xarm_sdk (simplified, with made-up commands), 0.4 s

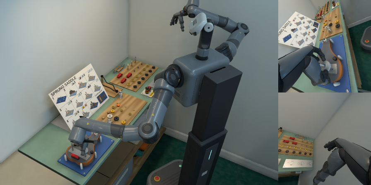R 551 -253 501, 0 0 -100, 100 0 0, 96, tips 17 -13 122, 29 106 123, 6 107 125, -18 107 121. L 171 660 109, -8 10 -99, -87 48 12, 18, tips 17 -23 108, 26 -68 109, 6 -45 64, -14 -43 57. Base. Camera -789 953 1287, 65 -44 -62, -54 -84 3
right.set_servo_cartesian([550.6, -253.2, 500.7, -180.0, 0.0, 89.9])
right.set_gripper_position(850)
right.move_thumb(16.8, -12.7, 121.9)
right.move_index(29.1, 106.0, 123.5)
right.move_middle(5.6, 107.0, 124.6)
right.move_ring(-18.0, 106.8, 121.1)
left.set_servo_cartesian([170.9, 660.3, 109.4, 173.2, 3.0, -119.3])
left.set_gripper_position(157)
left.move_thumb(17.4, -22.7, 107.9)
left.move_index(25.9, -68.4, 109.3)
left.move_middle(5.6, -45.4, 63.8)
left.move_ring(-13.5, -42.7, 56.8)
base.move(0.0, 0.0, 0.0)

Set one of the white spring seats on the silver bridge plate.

right.set_servo_cartesian([550.6, -253.4, 500.7, -180.0, 0.0, 89.9])
left.set_servo_cartesian([171.2, 660.6, 76.2, 173.2, 3.0, -119.2])
left.set_gripper_position(23)
left.move_thumb(18.0, -25.6, 106.2)
left.move_index(25.9, -63.2, 107.2)
left.move_middle(5.6, -44.9, 63.2)
left.move_ring(-13.3, -41.9, 57.5)
